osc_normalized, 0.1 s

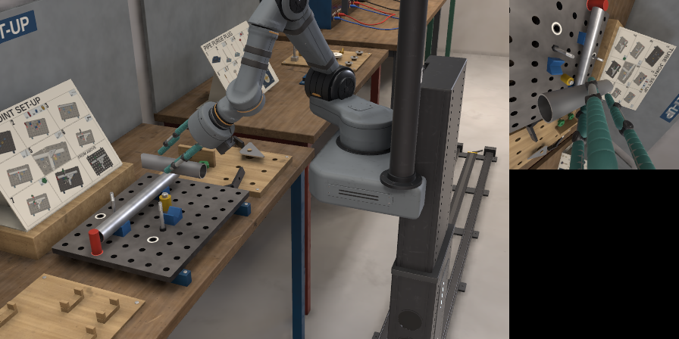R 526 166 214, 75 0 -67, 34 86 38, 46. Base. Camera -300 1414 917, 38 -81 -45, -91 -41 -4

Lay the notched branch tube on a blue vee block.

[0.000, 0.000, -0.097, -0.001, -0.005, -0.001, 0.45, 0.000, 0.000, 0.000]
